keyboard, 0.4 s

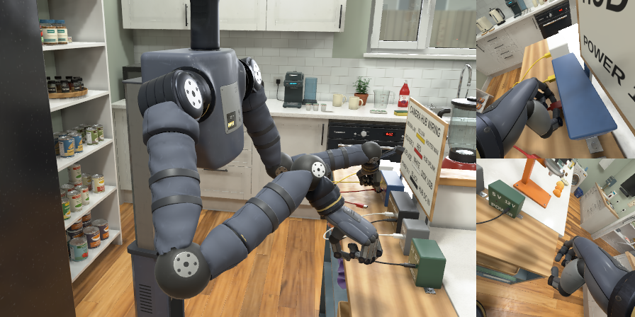R 249 468 757, 0 100 0, 95 0 -32, 4, tips 18 33 106, 18 61 108, 6 43 74, -10 40 66, -22 39 59. L 526 575 1428, 29 96 -2, -3 -1 -100, 3, tips 17 -33 107, 18 -59 108, 7 -45 63, -10 -43 56, -22 -42 51. Base. Camera 607, 0 30 95, 100 -1 0

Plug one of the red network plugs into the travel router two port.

R> x1 L> d5 f1 s2 x3 thumb -3 -1 0 index 0 1 0
